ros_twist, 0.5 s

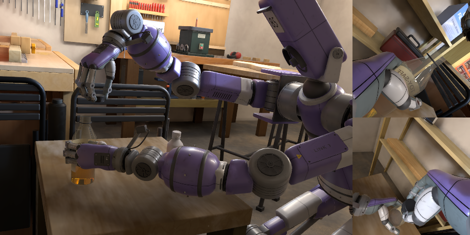R 728 -193 244, -1 0 -100, 88 48 -1, 26, tips 15 24 124, 21 65 125, 3 65 125, -13 60 121. L 761 -231 97, 17 -98 -11, -99 -17 -1, 42, tips 15 -16 125, 21 -76 125, 4 -70 125, -12 -72 122. Camera 924 650 410, -44 -87 -23, -90 43 11

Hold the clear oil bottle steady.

right_twist: {linear: {x: 0.043, y: -0.011, z: -0.048}, angular: {x: 0.00, y: -0.01, z: 0.05}}
right_gripper: {position: 0.011}
right_thumb: {thumb_x: 0.000, thumb_y: 0.000, thumb_z: 0.000}
right_index: {index_x: 0.000, index_y: 0.000, index_z: 0.000}
right_middle: {middle_x: 0.000, middle_y: 0.000, middle_z: 0.000}
right_ring: {ring_x: 0.000, ring_y: 0.000, ring_z: 0.000}
left_twist: {linear: {x: 0.000, y: 0.000, z: 0.000}, angular: {x: 0.00, y: 0.00, z: 0.00}}
left_gripper: {position: 0.039}
left_thumb: {thumb_x: 0.000, thumb_y: -0.002, thumb_z: 0.000}
left_index: {index_x: 0.000, index_y: 0.000, index_z: 0.000}
left_middle: {middle_x: 0.000, middle_y: 0.016, middle_z: 0.000}
left_ring: {ring_x: 0.000, ring_y: 0.000, ring_z: 0.000}
